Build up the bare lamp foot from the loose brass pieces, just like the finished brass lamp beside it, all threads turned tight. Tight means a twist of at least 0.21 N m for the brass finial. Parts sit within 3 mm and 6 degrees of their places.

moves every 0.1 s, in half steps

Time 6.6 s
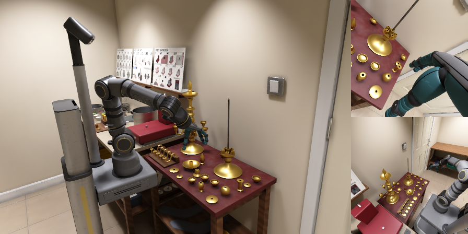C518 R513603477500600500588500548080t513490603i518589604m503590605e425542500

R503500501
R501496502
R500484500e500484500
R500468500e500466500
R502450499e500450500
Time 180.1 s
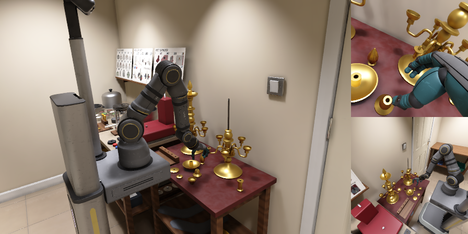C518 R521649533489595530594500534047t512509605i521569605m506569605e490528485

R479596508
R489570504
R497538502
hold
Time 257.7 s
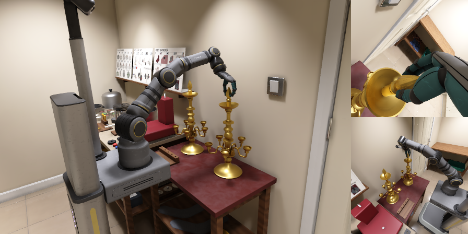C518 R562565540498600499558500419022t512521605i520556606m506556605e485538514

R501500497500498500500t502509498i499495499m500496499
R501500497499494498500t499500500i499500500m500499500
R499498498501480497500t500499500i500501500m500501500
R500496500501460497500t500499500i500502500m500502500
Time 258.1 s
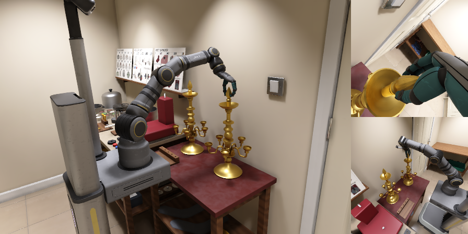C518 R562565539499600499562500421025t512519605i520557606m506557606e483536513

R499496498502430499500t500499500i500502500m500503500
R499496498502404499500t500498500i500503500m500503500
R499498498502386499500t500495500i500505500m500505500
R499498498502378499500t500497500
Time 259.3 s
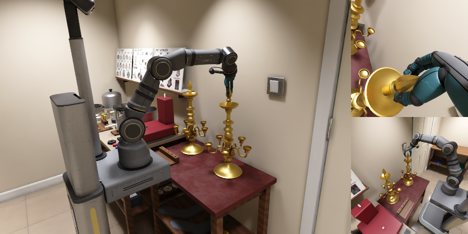C518 R562565540501600499528501596036t512515605i520563606m506563606e482523488

R502500499504402502500
R502500499504426502500
R501500497502458503500
R499500498501482502500
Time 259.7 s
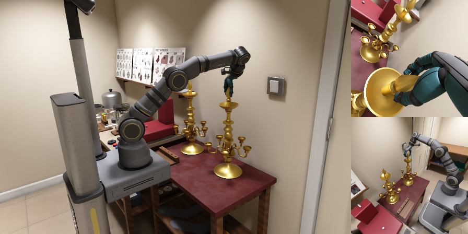C518 R562565540500600500486500599036t512515605i520563606m506563606e497535489

hold
hold
R502498499500500500500
hold
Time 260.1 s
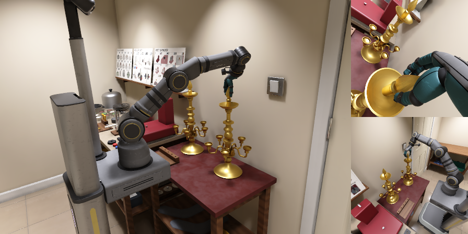C518 R562565539500600500486500599036t512515605i520563606m506563606e497536489

hold
R500500500t501506500i500496500m499496500
Rt501508500i500494500m499491500
R500500500500502500500t500508500i500493500m500494500
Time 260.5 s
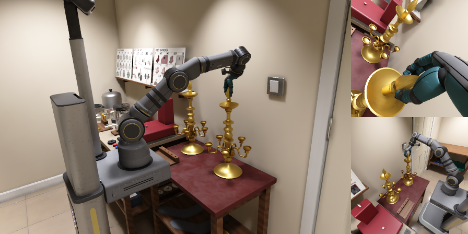C518 R562565540500600500486500599026t513520605i520559606m505558606e497536489

Rt500507499i500493499m500494499
R499500498500506500500t500505499i500497499m500498499
R501500497500510500500t501511497i499495499m500495498
R501500497500520500500t502517495i499492498m500492497
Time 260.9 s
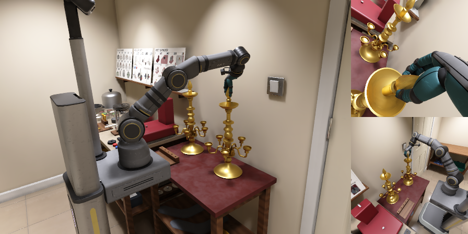C518 R562565539500600500490500600023t512521605i520558606m505557606e496534489

R502500499500532500500t502518495
R500500500500560500500t502518495i499490498m499490497
R500500500500588500500
R500500500500610500500
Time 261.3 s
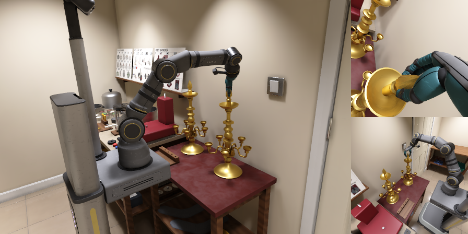C518 R562565540500600500530500595022t512522605i521557606m505557606e487526487

R500500500499620498500i498491497
R500500500499622498500
R502500499499624498500
R502500499500624500500
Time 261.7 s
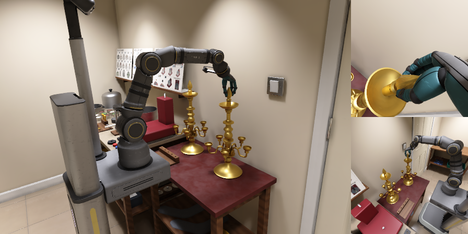C518 R562565540499600500587501549022t512522605i520557605m505557606e472518489

R502500499500624500500
R502500499499626498500
R502500499497626499500
R502498499497622499500e529548590
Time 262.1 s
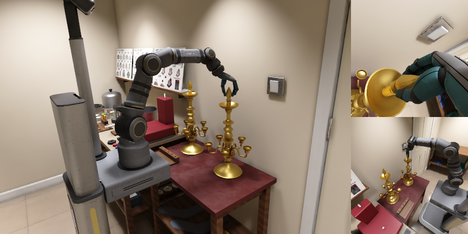C518 R562565540499600501596501474022t512522605i520557605m505556606e471521498

R502500499497614499500
R500498500497592499500
R499500498497568499500
R501500497497538499500
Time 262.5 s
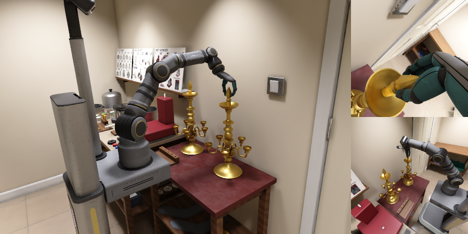C518 R562565540500600500569500428022t512522605i520557605m505556606e478531511

R501500497498518501500
hold
hold
hold
R501498497500498500500t502514496i499493498m500494497
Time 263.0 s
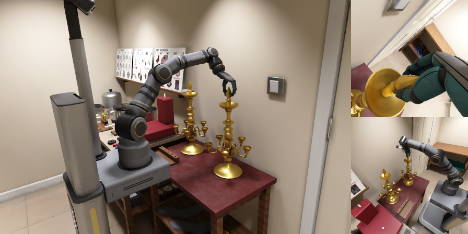C518 R562565540500600500566500425022t512521605i520557605m505556606e480534513

R501498497500494500500t501505499i500498499m500498499
R501498497500480500500t500499500i500501500m500501500
R499498498500462500500t500499500i500501500m500501500
R501498497500434500500t500499500i500502500m500502500
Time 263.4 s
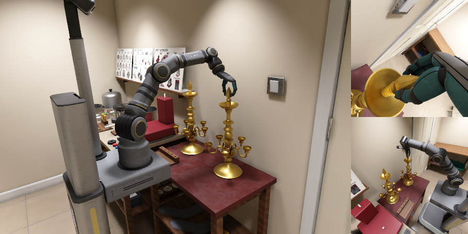C518 R562565540500600499574500432026t513519605i520558605m505557606e478530511

R502498499502410499500t499498500i500503500m500503500
R502500499502390499500t499495500i500506500m500506500
R499500498502380499500t500495499i500504500
R499500498500376500500t500497499i500502500
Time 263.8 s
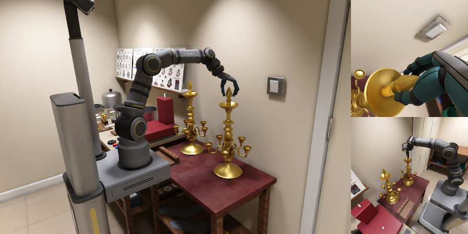C518 R562565540500600500598500478033t512516605i520562605m505562606e470520498

R502498499500376500500t500500499m500501500
R503498498500376500500t500501500
R503498498503376501500
R504496500503374501500
